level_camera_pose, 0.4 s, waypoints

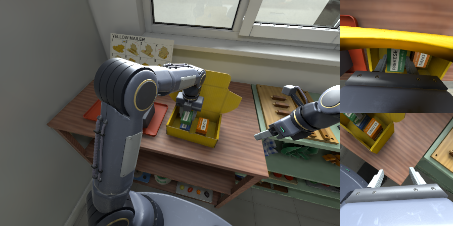R 341 419 286, -15 94 31, 90 0 44, 72. L 84 520 450, -1 100 0, 94 1 -33, 48. Base. Head 18 48. Camera 599, 0 74 67, 100 0 0
R585605321485594531590500544072 L521630362499600500594501467048 B500500500 E500500

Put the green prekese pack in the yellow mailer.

L521639363500600500594500467045 E499500
